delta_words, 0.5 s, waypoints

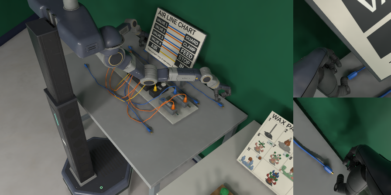R 457 1078 1089, 25 91 -34, 80 1 61, 15, tips 17 26 106, 17 68 107, 6 43 74, -10 40 66, -21 39 60. L 6 1082 1656, 0 100 0, -81 0 -59, 15, tips 17 -26 106, 17 -68 108, 7 -44 74, -10 -40 66, -22 -39 60. Base. Camera 1980, 1 70 72, 100 -1 0

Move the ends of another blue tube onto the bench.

R right 1 down 7 away 1 ccw 1 close 1t500500500i500500500m500500499r500500500l500500500 L right 3 down 4 near 3 tipaway 0t500500500i500500500m500500500r500500500l500500500 B500500500
